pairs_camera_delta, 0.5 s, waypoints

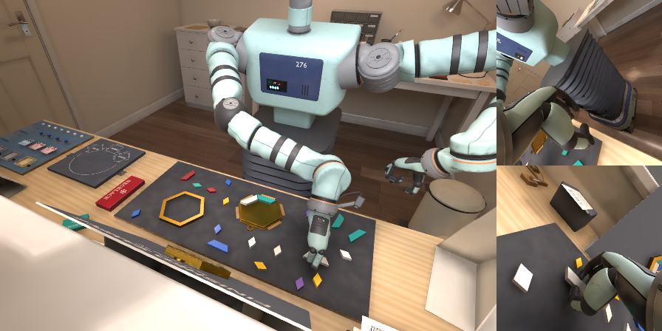R 153 220 599, -2 83 56, -38 51 -77, 6, tips 15 25 90, 15 50 91, 5 37 58. L 380 56 661, -3 79 61, 51 54 -67, 15, tips 14 -20 90, 14 -59 91, 5 -36 62. Base. Camera 543, 1 -81 -59

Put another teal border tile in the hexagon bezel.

R: position x=-16 y=-40 z=+10 rotation rx=+0.4 ry=-18.7 rz=-13.6 grip=-6 thumb thumb_x=+1 thumb_y=+6 thumb_z=-2 index index_x=+1 index_y=-6 index_z=-3 middle middle_x=+0 middle_y=+0 middle_z=-3 | L: position x=-30 y=+18 z=-10 grip=-1 thumb thumb_x=+0 thumb_y=+0 thumb_z=+0 middle middle_x=+0 middle_y=-1 middle_z=-1 | base forward=+0 left=+0 turn_left=+0.0
